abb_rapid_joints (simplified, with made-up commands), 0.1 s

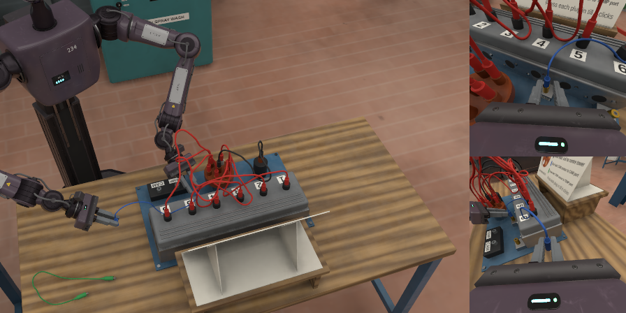R joints 43 63 -63 99 -19 3 -117, 600 -174 175, 61 62 -49, 71 -70 0, 12. L joints 77 39 -124 95 9 -49 -73, 620 141 89, 85 -7 -52, -8 -100 0, 21. Torso joints 800. Base. Camera 1548 -531 1590, -47 45 -76, 68 73 1
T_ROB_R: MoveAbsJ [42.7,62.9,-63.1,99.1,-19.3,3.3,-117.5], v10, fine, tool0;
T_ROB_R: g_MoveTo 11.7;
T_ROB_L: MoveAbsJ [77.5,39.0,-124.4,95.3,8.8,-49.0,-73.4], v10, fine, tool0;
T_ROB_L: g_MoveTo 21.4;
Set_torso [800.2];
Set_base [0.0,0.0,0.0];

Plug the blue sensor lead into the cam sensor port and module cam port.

T_ROB_R: MoveAbsJ [45.7,60.6,-65.1,101.1,-27.9,-4.1,-115.9], v200, fine, tool0;
T_ROB_R: g_MoveTo 0.5;
T_ROB_L: MoveAbsJ [81.0,43.0,-126.1,103.6,8.9,-52.4,-74.3], v400, fine, tool0;
Set_torso [801.2];
Set_base [0.1,0.0,0.0];
